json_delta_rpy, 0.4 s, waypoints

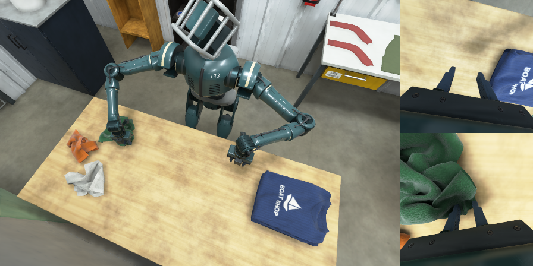R 458 -390 816, 1 -1 -100, -27 96 -1, 29. L 406 287 1002, 0 -1 -100, 2 100 -1, 51. Base. Camera 772 259 1936, -43 -19 -88, -36 93 -3

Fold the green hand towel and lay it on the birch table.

{"right": {"position": {"x": 0.2, "y": -3.9, "z": -4.0}, "rotation": {"roll": 0.2, "pitch": 0.3, "yaw": 0.0}, "grip": 0.16}, "left": {"position": {"x": 0.3, "y": -0.4, "z": 0.0}}}
